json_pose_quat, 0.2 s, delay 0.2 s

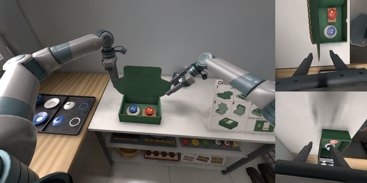R 726 44 159, -12 59 -80, -98 -19 0, 69. L 636 361 200, 2 -9 -100, -94 -35 1, 68. Base. Head 20 41. Camera 135 31 631, 70 26 -66, 35 -94 0
{"right": {"position": [0.726, 0.044, 0.159], "rotation": [0.199, -0.731, 0.605, 0.245], "gripper": 0.069}, "left": {"position": [0.636, 0.361, 0.200], "rotation": [0.029, 0.821, -0.569, 0.035], "gripper": 0.068}, "base": [0.000, 0.000, 0.000], "head": [0.356, 0.717]}

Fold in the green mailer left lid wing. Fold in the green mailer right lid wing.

{"right": {"position": [0.727, 0.044, 0.159], "rotation": [0.200, -0.731, 0.605, 0.244]}, "left": {"position": [0.636, 0.363, 0.199], "rotation": [0.029, 0.820, -0.570, 0.035]}}
